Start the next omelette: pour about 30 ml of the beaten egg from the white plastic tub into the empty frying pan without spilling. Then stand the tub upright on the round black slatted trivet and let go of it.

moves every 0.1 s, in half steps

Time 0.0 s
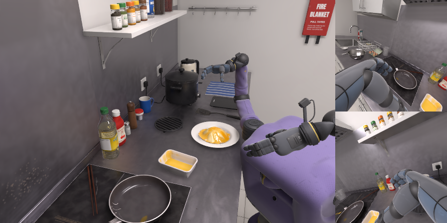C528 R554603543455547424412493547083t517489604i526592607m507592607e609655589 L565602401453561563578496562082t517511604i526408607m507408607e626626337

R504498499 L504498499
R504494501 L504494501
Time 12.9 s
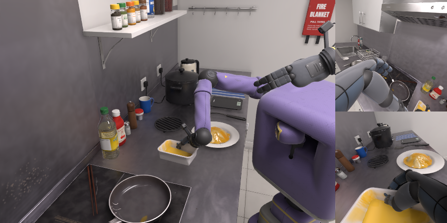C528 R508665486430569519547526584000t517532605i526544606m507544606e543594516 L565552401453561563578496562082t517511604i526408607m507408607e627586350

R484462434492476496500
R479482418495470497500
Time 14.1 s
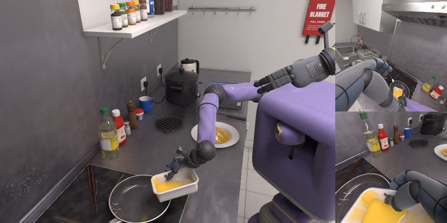C528 R494663433439573468487531594000t517532605i526544606m507544606e547603490 L564552401453561563578496562082t517511604i526408607m507408607e627586350

R493496466498486501500
R498496482498492501500
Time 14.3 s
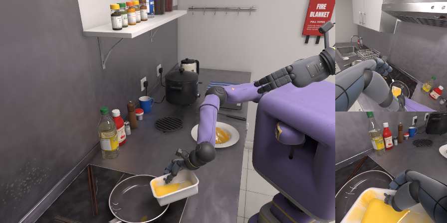C528 R493663429441572464481532593000t517532605i526544606m507544606e548603488 L565552401453561563578496562082t517511604i526408607m507408607e627586350

R499496492
R500496500498498501500
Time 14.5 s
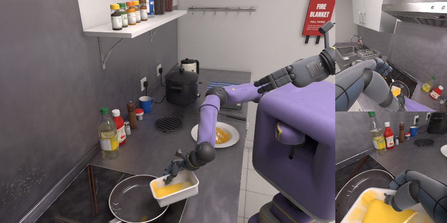C528 R493663428442572463481532593000t517532605i526544606m507544606e548604487 L565552401453561563578496562082t517511604i526408607m507408607e627586350

hold
hold
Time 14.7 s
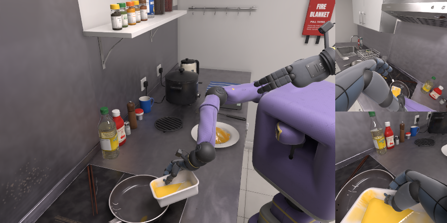C528 R493663428442572462480533592000t517532605i526544606m507544606e548604488 L565552401453561563578496562082t517511604i526408607m507408607e627586350

hold
hold
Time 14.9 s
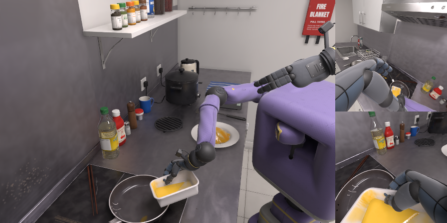C528 R493663428442572462480533592000t517532605i526544606m507544606e548603488 L565552401453561563578496562082t517511604i526408607m507408607e627586350

R501500502496500493500
R499504503491500486500
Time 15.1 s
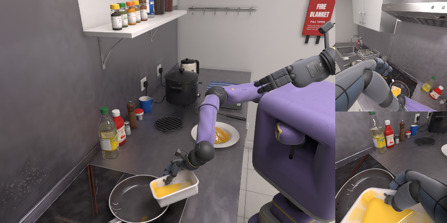C528 R493663428444573461481535592000t517532605i526544606m507544606e548604488 L565552401453561563578496562082t517511604i526408607m507408607e627586350

R496508506487500481500
R496510506486500477500
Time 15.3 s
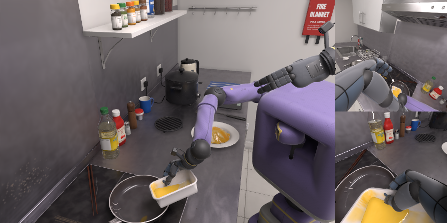C528 R492664428448575458483539590000t517532605i526544606m507544606e547605490 L565552401453561563578496562082t517511604i526408607m507408607e627586350

R496512508486500477500
R497512505486500477500
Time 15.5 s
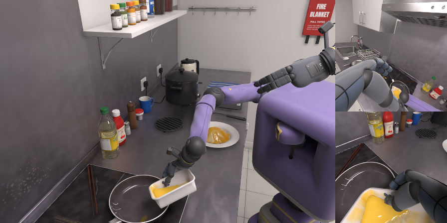C528 R492666429457577453488546588000t517532605i526544606m507544606e546606492 L565552401453561563578496562082t517511604i526408607m507408607e627586350

R496508506486500477500
R496504506487500479500
